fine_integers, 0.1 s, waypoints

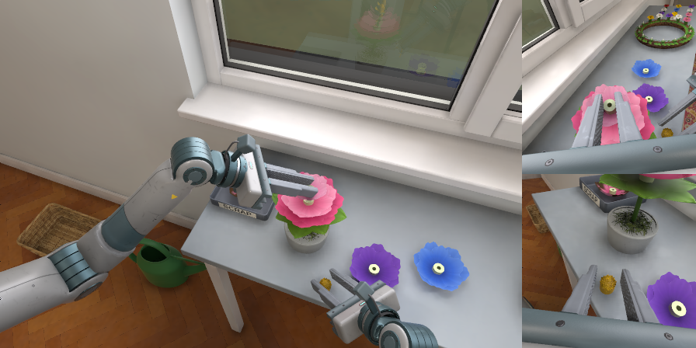R 427 -342 40, 65 45 -61, 56 -83 0, 40. L 558 -296 216, 23 -81 -54, -96 -27 0, 19. Camera 87 -276 847, 62 10 -78, 9 -99 -6
42697,-34245,3971,-24938,-7701,-12207,3972,55804,-29608,21584,18626,-14143,10234,1933

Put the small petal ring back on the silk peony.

42738,-34112,3001,-24878,-7733,-12220,3972,55815,-29538,20205,18712,-14153,10185,1886
